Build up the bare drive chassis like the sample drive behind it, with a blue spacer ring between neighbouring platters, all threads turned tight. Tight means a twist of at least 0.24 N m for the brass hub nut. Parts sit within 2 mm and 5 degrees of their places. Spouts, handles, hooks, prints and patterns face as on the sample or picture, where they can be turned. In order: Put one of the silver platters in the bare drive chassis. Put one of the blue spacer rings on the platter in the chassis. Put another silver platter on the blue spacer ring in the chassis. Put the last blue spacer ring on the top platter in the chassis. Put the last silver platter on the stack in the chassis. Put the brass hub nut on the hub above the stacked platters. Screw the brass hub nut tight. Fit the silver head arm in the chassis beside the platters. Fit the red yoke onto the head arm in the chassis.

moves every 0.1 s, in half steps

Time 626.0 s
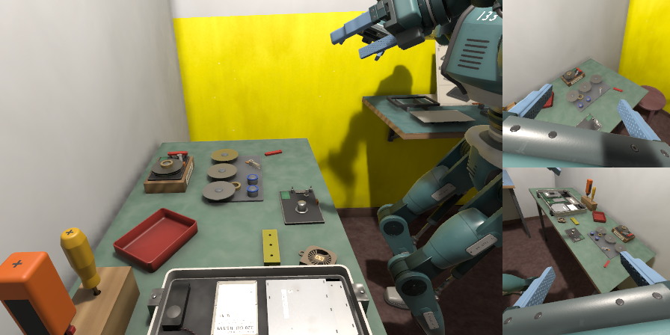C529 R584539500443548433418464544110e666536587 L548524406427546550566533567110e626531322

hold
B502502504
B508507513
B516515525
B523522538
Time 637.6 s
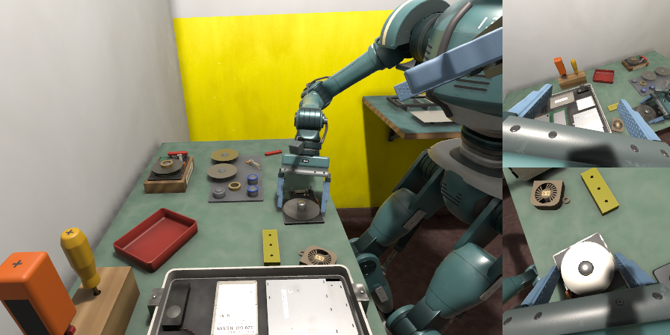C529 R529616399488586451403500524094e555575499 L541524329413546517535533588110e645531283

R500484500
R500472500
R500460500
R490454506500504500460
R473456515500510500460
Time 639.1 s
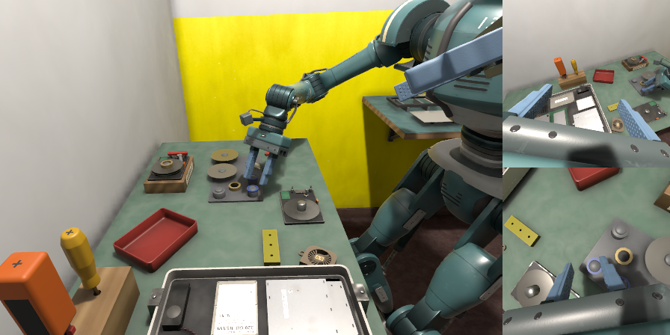C529 R501605416467587464426500568044e552569503 L541524329413546517535533588110e645531283

R486510509500508500500
R494504504
hold
hold
hold
R502510498
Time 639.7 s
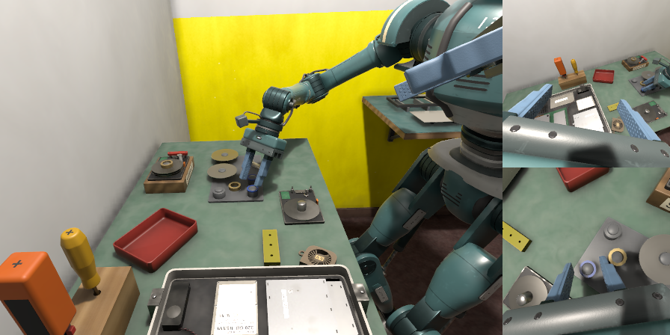C529 R498607418465587465430500571044e552569503 L541524329413546517535533588110e645531283

R502520498
R502522498
R500518500
R500510500
hold
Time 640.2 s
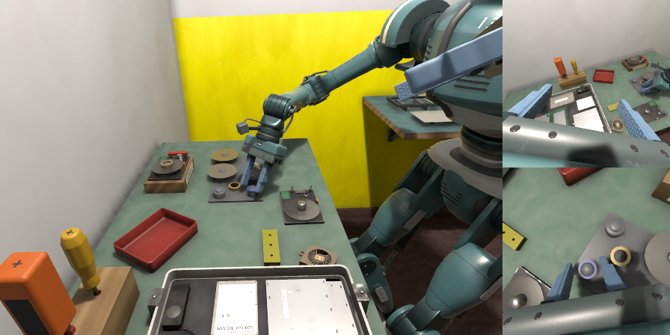C529 R498611418465587465430500571044e553571502 L541524329413546517535533588110e645531283

hold
R500500500500500500460
R500500500500500500460
R500500500500500500460
hold
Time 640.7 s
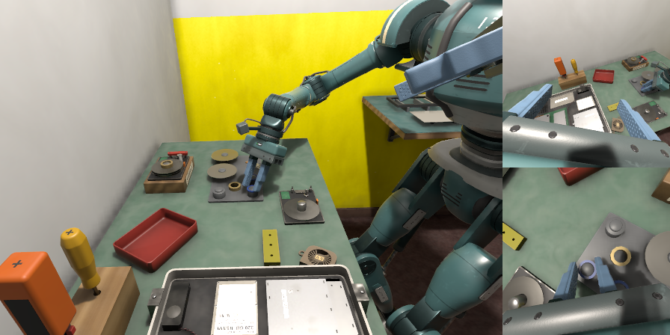C529 R498611418465587465430500571029e553571502 L541524329413546517535533588110e645531283

hold
hold
R500496500
R500490500
R500480500
R500470500
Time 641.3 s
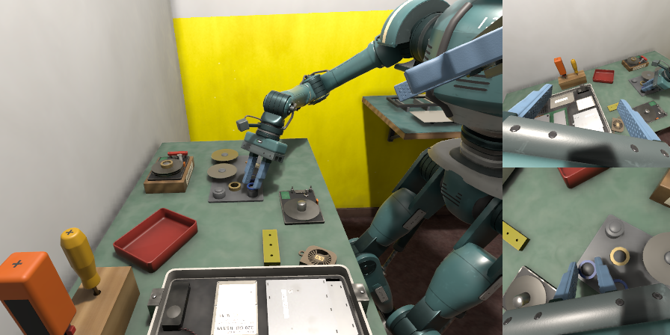C529 R498608418465587465430500571029e553570503 L541524329413546517535533588110e645531283

R510464494
R529464481
R551472466500498500500
R570486455
R578498451500498500500
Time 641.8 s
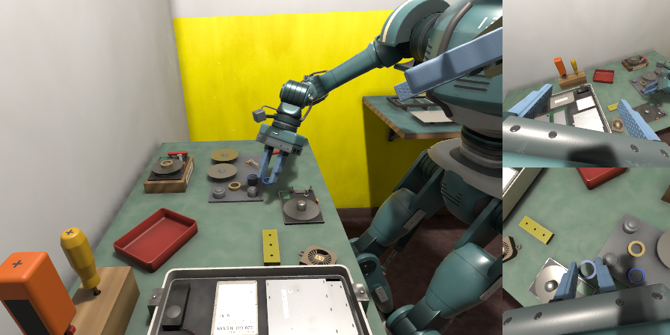C529 R508601411465587465429500571029e551570500 L541524329413546517535533588110e645531283

R580506449500498500500
R574512453
R562522460500498498500
R547524470
R531520481500498500500
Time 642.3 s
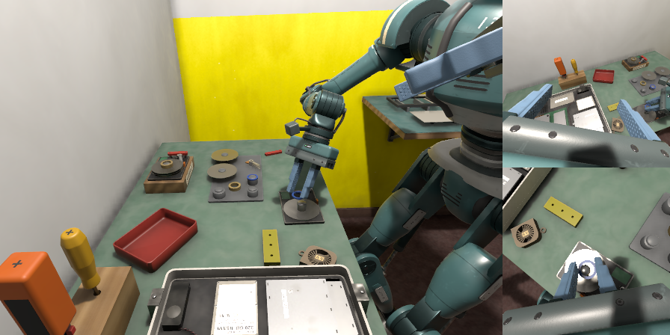C529 R526606400466587465428500570029e553576492 L541524329413546517535533588110e645531283

R516512489
hold
hold
hold
R500506502
R500514502
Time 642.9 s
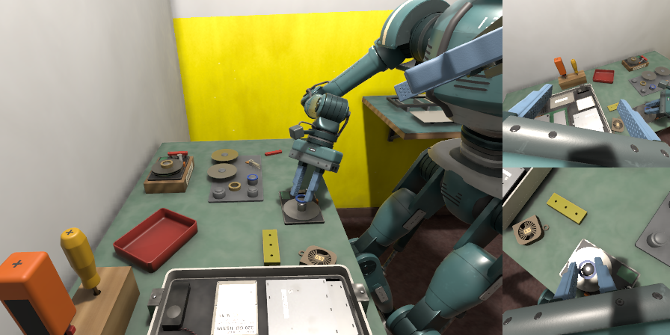C529 R528607399466587465428500569029e554577491 L541524329413546517535533588110e645531283

R500520502
R500518500
R500518500
R500518500
R500516500
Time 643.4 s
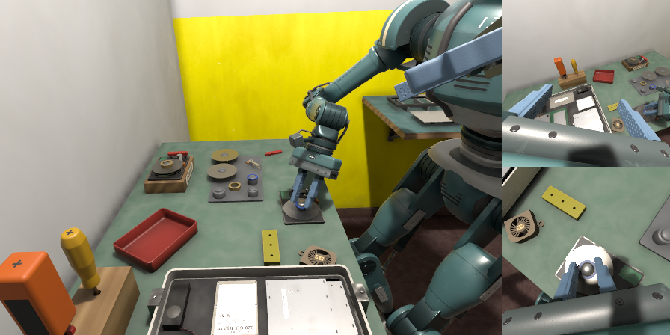C529 R528612399466587464428500569029e555579492 L541524329413546517535533588110e645531283

R500514500
R500508500
hold
hold
R500500500500500500510
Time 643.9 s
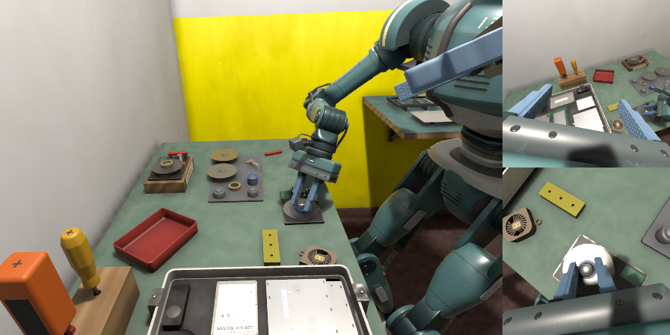C529 R528614399466587465428500569029e556579492 L541524329413546517535533588110e645531283

hold
hold
hold
R500496500
R500488500
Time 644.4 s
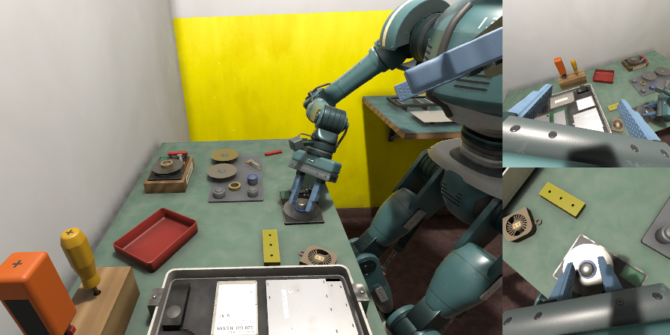C529 R528614399466587465428500569039e556579492 L541524329413546517535533588110e645531283

R500476500
R500466500
R488458510500500500540
R467454527500500500540
R444460548500502500540
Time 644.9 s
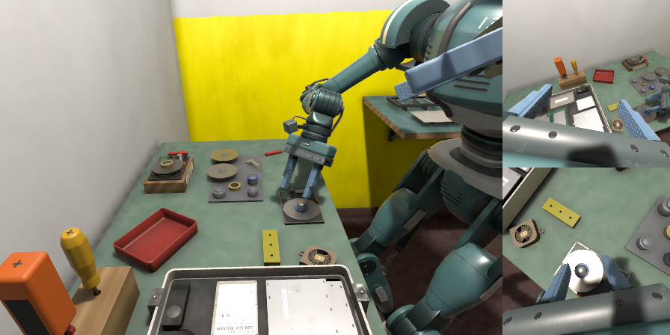C529 R525605402466587465428500569053e553576494 L541524329413546517535533588110e645531283

R427478565500502500540
R417492573500500500534
R413498577
R411498577500502502500
R411500577
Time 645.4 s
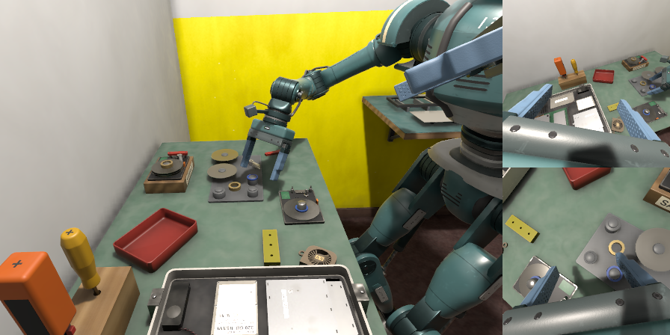C529 R501601422465587465429500570096e553567507 L541524329413546517535533588110e645531283

R413500575
R413500575498502500500
R419508571
R427518565
R444524548
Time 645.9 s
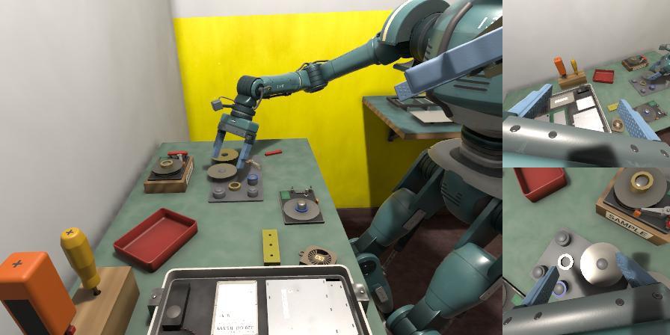C529 R481603440465587464430501571096e553563512 L541524329413546517535533588110e645531283

R463522531
R479516517
hold
hold
hold
hold
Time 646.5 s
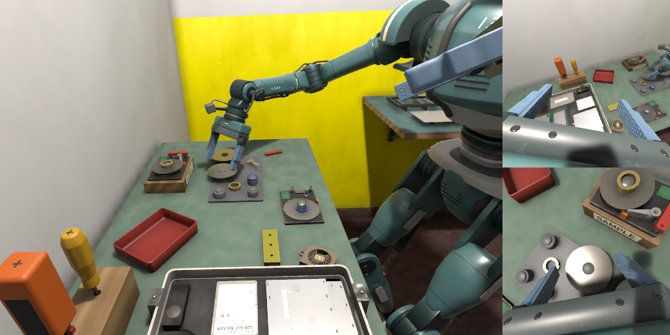C529 R475607444465587464430501571096e553563511 L541524329413546517535533588110e645531283

R500512500500502502500
R500524500
R502526500500500500500
R500520500
R500512500
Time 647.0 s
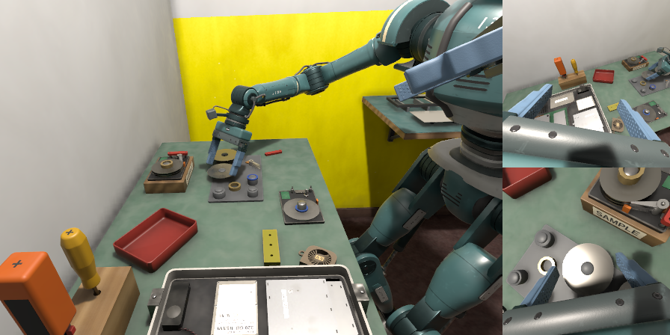C529 R476611444464586465430500571096e554564511 L541524329413546517535533588110e645531283

hold
R500500500
hold
R500500500500500500460
R500500500500500500460
R500500500500500500460
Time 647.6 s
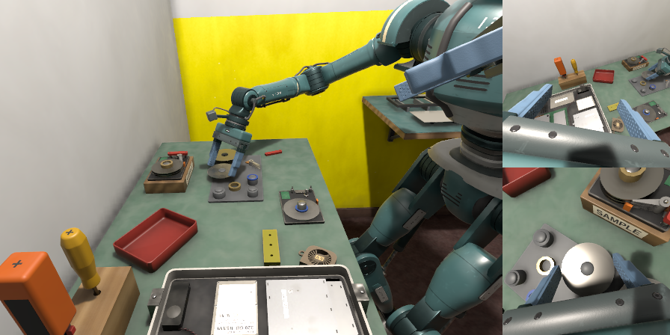C529 R476612444464586465430500571085e554565511 L541524329413546517535533588110e645531283

R500500500500500500460
R500500500500500500490
R500500500500500500490
R500498500500500500490
R500494500
R500486500
R500474500
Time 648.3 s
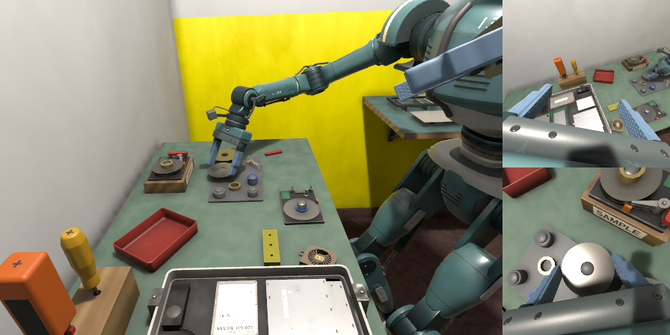C529 R476611444464586465430500571084e554564511 L541524329413546517535533588110e645531283

R502464498
R519460485500496500500
R537464467500490500500
R556476450500484500500
R568490441500480500500
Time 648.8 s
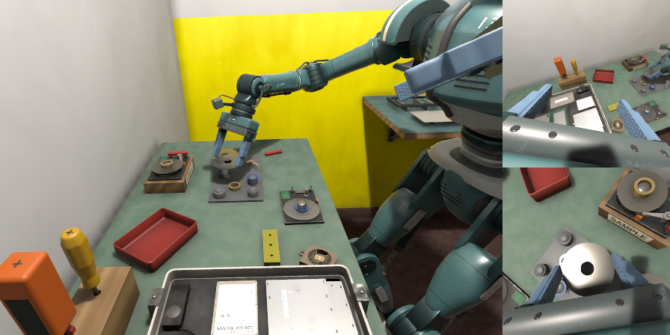C529 R483602438466586462425500567084e554562512 L541524329413546517535533588110e645531283

R575498435500478500500
R579500433500476498500
R581502429500474498500
R581500429500474500500
R581500431500476500500
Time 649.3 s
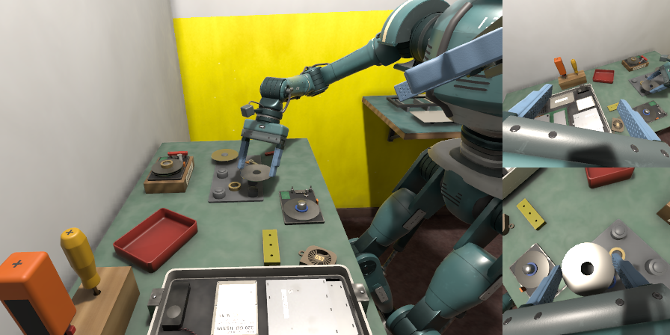C529 R504602420475586456413500549084e553565509 L541524329413546517535533588110e645531283

R579500433500476500500
R577504435500474500500
R570508441500476500500
R560518448500480498500
R552524456498486498500
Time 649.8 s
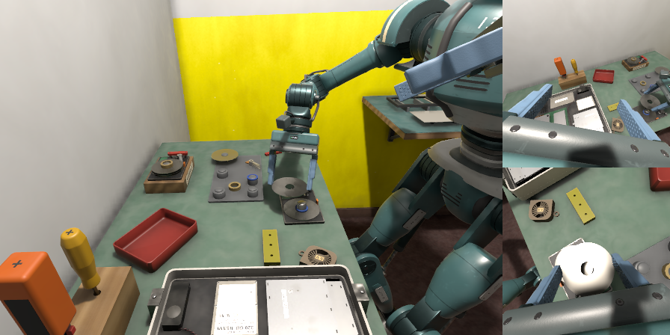C529 R523604404485587452404500529084e552570501 L541524329413546517535533588110e645531283

R537522469498490500500
R523516481500494500500
R508508490
hold
hold
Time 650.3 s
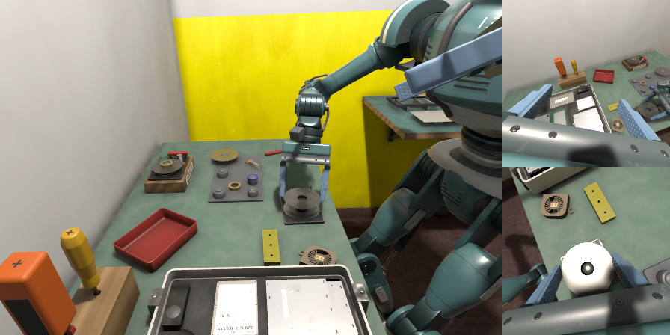C529 R529607399488586451403500524084e552573498 L541524329413546517535533588110e645531283

hold
R500510502
R500518504
R502520502
R500518500
R500516500
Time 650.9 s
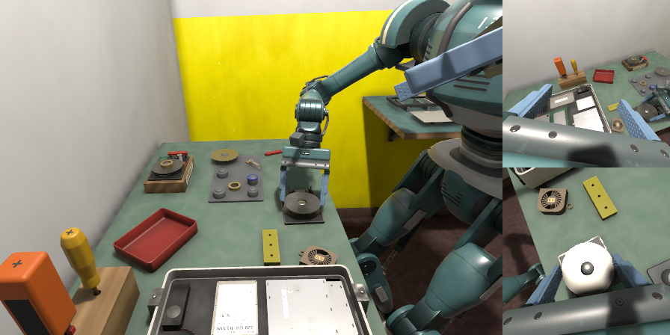C529 R529611399488586451403500524084e554574498 L541524329413546517535533588110e645531283

R500516502
R500514500
R500512500
R500506500
hold
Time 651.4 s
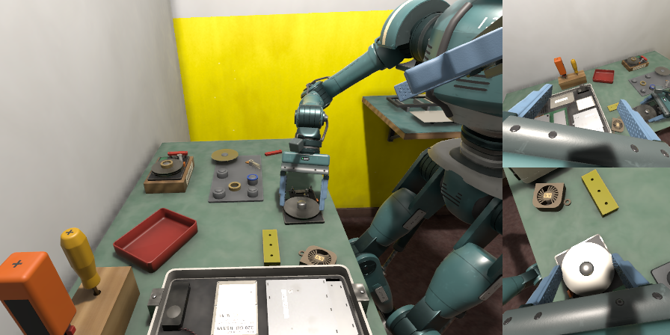C529 R529614399488586451403500524084e554575498 L541524329413546517535533588110e645531283

hold
R500502500500500500510
hold
hold
hold
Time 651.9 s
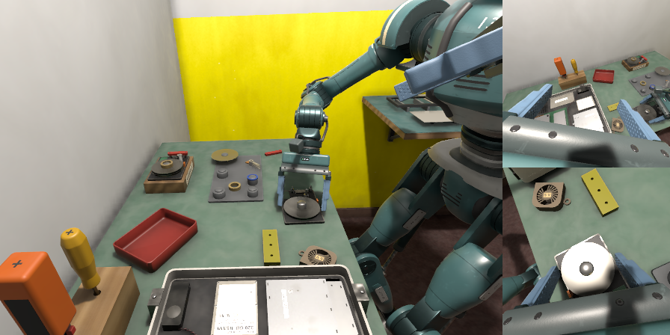C529 R529615399488586451403500524094e555575498 L541524329413546517535533588110e645531283

R500498500
R500490500
R500482500
R500470500
R498462504500500500460
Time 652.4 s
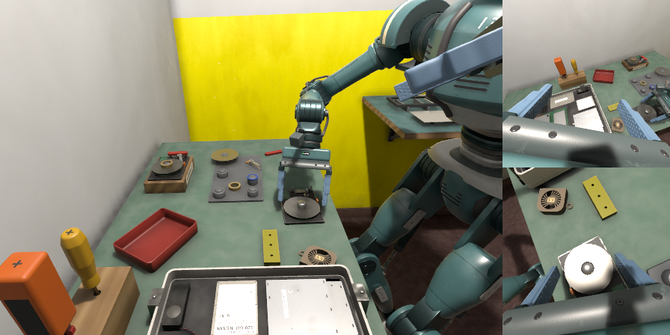C529 R529611399488586451403500524094e554574498 L541524329413546517535533588110e645531283

R483456517500506500460
R467458535500514500460
R454470548502522500463
R446482560502528500500
R437494568500532498500e510478542
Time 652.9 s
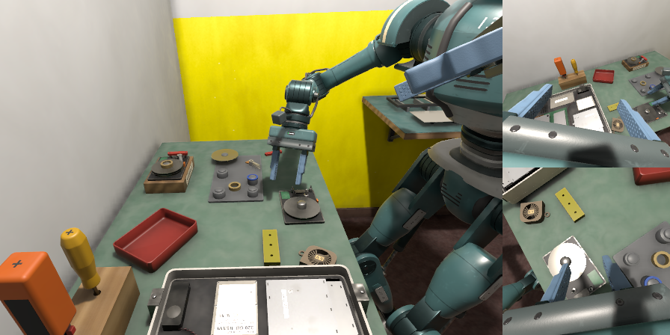C529 R518602411479587455409500541050e553569504 L541524329413546517535533588110e645531283

R433500573500536498500
R435502569502536500500
R441508564502536500500
R448516558500530500500
R452522554500522500500
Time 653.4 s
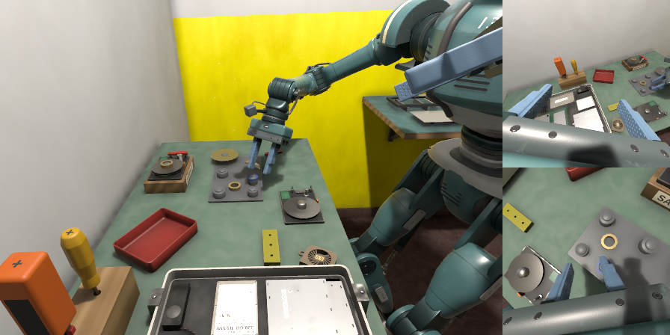C529 R502604428467587463426500567044e556565513 L541524329413546517535533588110e645532283

R464522539500514500500
R479518523502510500500
R492510510
hold
hold
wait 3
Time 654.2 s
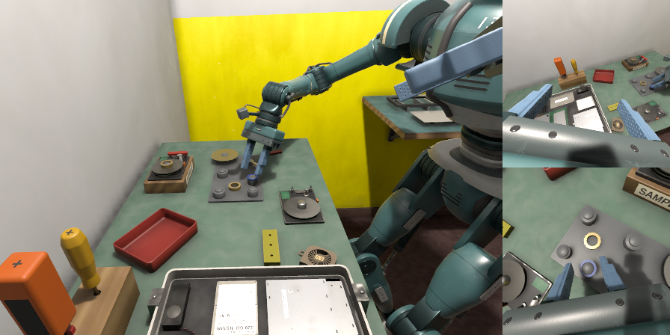C529 R498607433465587466430500571044e558565515 L541524329413546517535533588110e645531283

R500498498
hold
hold
hold
R500510500
R500520500
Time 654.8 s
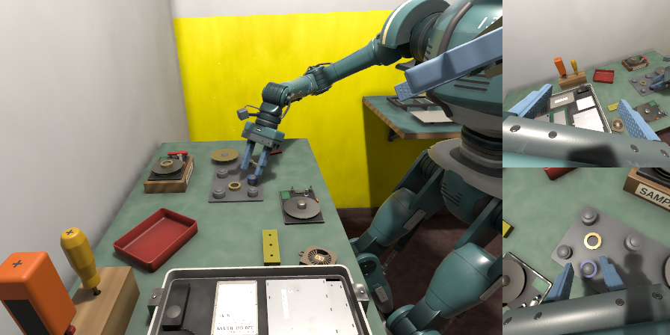C529 R498608432465587466430500571044e558566514 L541524329413546517535533588110e645531283

R500524500
R500518500
R500510500
hold
hold
hold
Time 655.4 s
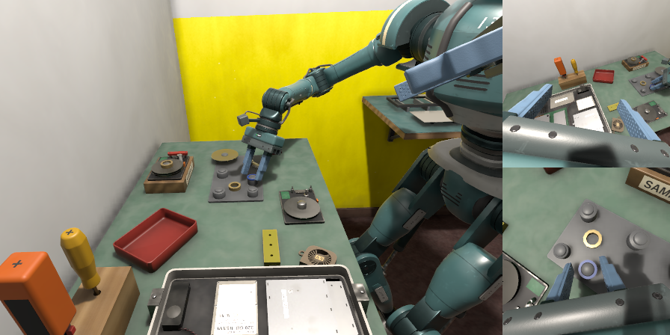C529 R498611432465587466430500571044e558567514 L541524329413546517535533588110e645531283

R500500500500500500460
R500500500500500500460
R500500500500500500460
hold
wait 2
R500496500
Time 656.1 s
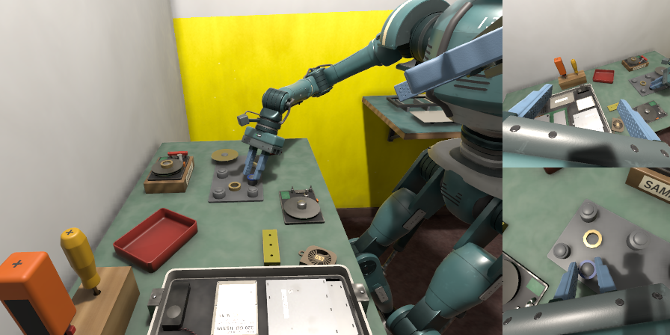C529 R498611432465587466430500571029e558567514 L541524329413546517535533588110e645531283

R500490500
R500480500
R500468502
R510462488
R531464465
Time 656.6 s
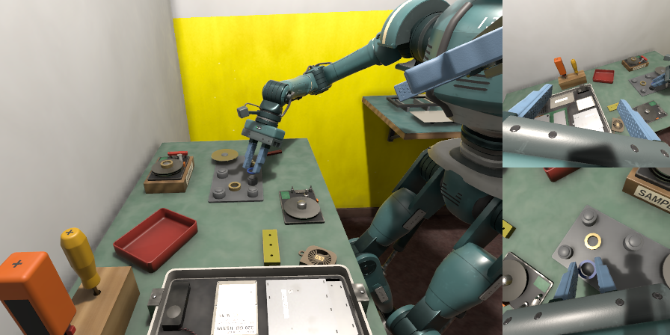C529 R499605432465587466430500571029e557565514 L541524329413546517535533588110e645531283

R552474442
R567486425500498500500
R575496415
R576502413500498500500
R571510417500498498500
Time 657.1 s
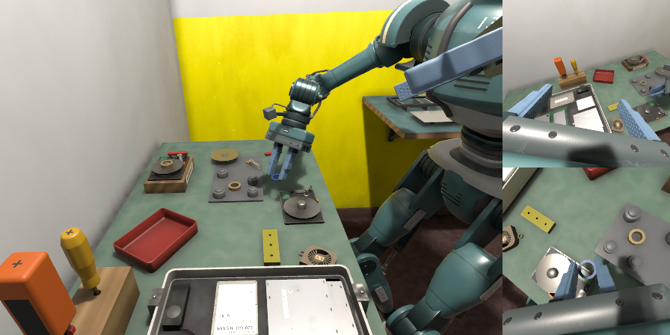C529 R514601415465587465429500570029e553571502 L541524329413546517535533588110e645531283

R563520428500498498500
R550526444
R533522463500498500500
R519516481
hold
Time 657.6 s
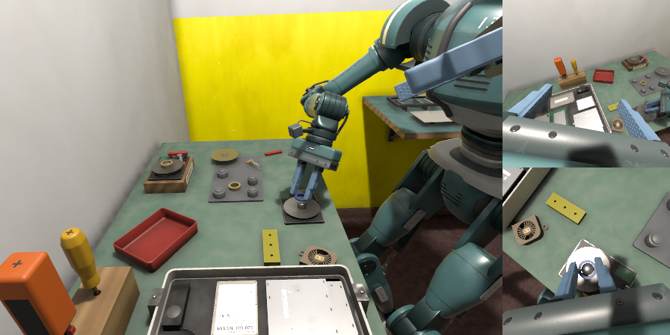C529 R528607399466588465428500569029e553577491 L541524329413546517535533588110e645531283

R502502498
hold
hold
R500506500
R500514502
R500518502
